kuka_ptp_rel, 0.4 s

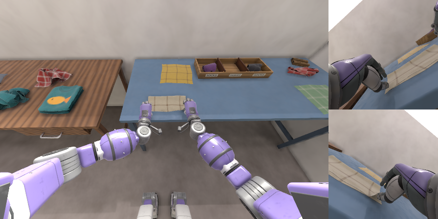R joints 23 19 -31 83 -70 -24 95, 555 -136 39, 68 3 -73, 73 3 68, 22, tips 15 28 125, 21 65 125, 4 65 125, -12 66 122. L joints 44 28 -74 84 -54 -59 108, 538 93 38, 68 3 -73, -73 -2 -68, 14, tips 15 -32 125, 21 -61 126, 4 -61 126, -12 -62 122. Torso joints 496. Base. Head 0 54. Camera 122 0 600, 59 0 -81, 0 -100 0

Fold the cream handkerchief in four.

R: PTP_REL {A1 2.81, A2 8.65, A3 -7.17, A4 9.30, A5 26.41, A6 -4.47, A7 -18.40}
R: GRIP(33.5)
R: SET_thumb({thumb_x 0.0, thumb_y -4.3, thumb_z 0.0})
R: SET_index({index_x 0.0, index_y 5.5, index_z 0.0})
R: SET_middle({middle_x 0.0, middle_y 5.4, middle_z 0.0})
R: SET_ring({ring_x 0.0, ring_y 5.6, ring_z 0.0})
L: PTP_REL {A1 -1.86, A2 3.86, A3 -1.41, A4 7.00, A5 -0.76, A6 -3.13, A7 -0.80}
L: GRIP(24.6)
L: SET_thumb({thumb_x -0.2, thumb_y 4.2, thumb_z 0.0})
L: SET_index({index_x 0.0, index_y -4.1, index_z 0.1})
L: SET_middle({middle_x 0.0, middle_y -3.9, middle_z 0.0})
L: SET_ring({ring_x 0.0, ring_y -3.8, ring_z 0.0})
